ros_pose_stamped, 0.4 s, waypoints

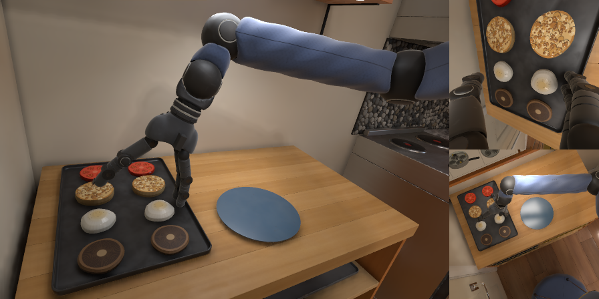R 824 -83 948, 15 38 -91, -32 -86 -41, 152, tips 0 -92 177, 15 90 178, -15 90 178. Base. Camera 403 183 1282, 58 -71 -41, -72 -67 14
pose: {position: {x: 0.8242, y: -0.0835, z: 0.9482}, orientation: {x: -0.962, y: 0.175, z: -0.039, w: 0.204}}
gripper: {position: 0.1523}
thumb: {thumb_x: 0.0000, thumb_y: -0.0918, thumb_z: 0.1767}
index: {index_x: 0.0152, index_y: 0.0903, index_z: 0.1782}
middle: {middle_x: -0.0152, middle_y: 0.0903, middle_z: 0.1782}
base: {forward: 0.0000, left: 0.0000, turn_left: 0.000}

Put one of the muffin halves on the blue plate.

pose: {position: {x: 0.8242, y: -0.0834, z: 0.9435}, orientation: {x: -0.962, y: 0.175, z: -0.039, w: 0.204}}
thumb: {thumb_x: 0.0000, thumb_y: -0.0917, thumb_z: 0.1767}
index: {index_x: 0.0152, index_y: 0.0901, index_z: 0.1782}
middle: {middle_x: -0.0152, middle_y: 0.0901, middle_z: 0.1782}
base: {forward: 0.0001, left: 0.0001, turn_left: 0.000}
